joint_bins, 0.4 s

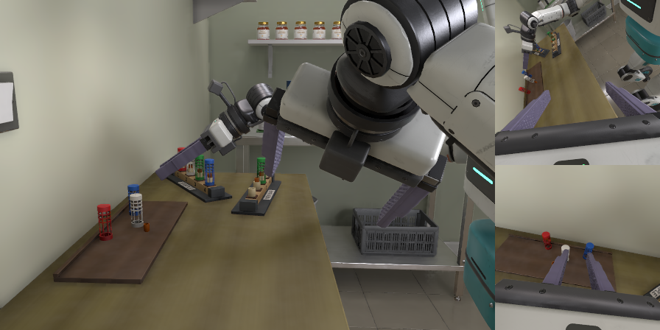R joints 80 26 -59 79 -136 68 35, 743 -125 973, 80 17 -57, 21 -98 0, 42. L joints 70 78 -31 105 -46 90 -64, 387 258 1059, 17 -76 -62, -93 8 -35, 128. Torso joints 216. Base. Camera 380 747 1196, 20 -95 -22, -98 -20 0

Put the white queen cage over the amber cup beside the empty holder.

131 96 121 73 129 99 109 83 128 128 128 128 128 128 128 255 128 128 128 128
